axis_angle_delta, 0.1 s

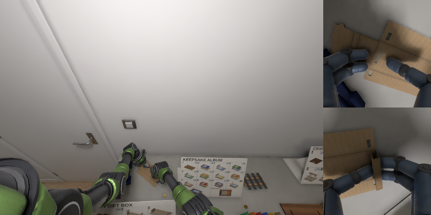R 436 99 8, -9 -21 -97, -40 -89 23, 7, tips 0 -13 127, 12 10 129, -12 11 130. L 506 265 4, 1 5 -100, -12 -99 -5, 28, tips 0 23 130, 12 -22 131, -12 -22 131. Base. Camera 114 18 1043, 72 15 -67, 20 -98 0

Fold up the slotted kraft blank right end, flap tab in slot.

right position: 0.0 0.0 -0.1; rotation: -0.10 0.12 0.99 0.5; gripper: 0.0; thumb: 0.0 0.4 -0.1; index: 0.0 -0.4 -0.1; middle: 0.0 -0.4 -0.1
left position: -0.2 0.0 -0.5; rotation: 0.87 0.39 0.29 0.5; gripper: 3.4; thumb: 0.0 0.7 0.3; index: 0.0 0.0 0.0; middle: 0.0 0.0 0.0
base: 0.0 0.0 0.0
